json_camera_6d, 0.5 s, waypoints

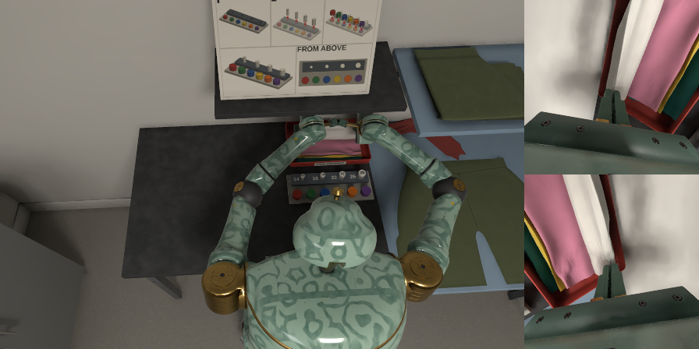R 350 -177 1332, -3 -15 99, -4 -99 -15, 2. L 155 -170 1326, -2 -14 99, 5 99 14, 3. Base. Camera 1197, 0 -46 -89
{"right": {"position": [0.350, -0.177, 1.332], "rotation": [-0.999, 0.042, -0.024, -0.038, -0.988, -0.149], "gripper": 0.002}, "left": {"position": [0.155, -0.170, 1.326], "rotation": [0.999, -0.049, 0.011, 0.047, 0.989, 0.143], "gripper": 0.003}, "base": [0.000, 0.000, 0.000]}

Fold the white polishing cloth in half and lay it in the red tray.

{"right": {"position": [0.352, -0.139, 1.344], "rotation": [-0.999, 0.045, -0.022, -0.046, -0.999, 0.026], "gripper": 0.000}, "left": {"position": [0.156, -0.133, 1.338], "rotation": [0.999, -0.049, 0.014, 0.050, 0.998, -0.034], "gripper": 0.005}, "base": [0.000, 0.000, 0.000]}
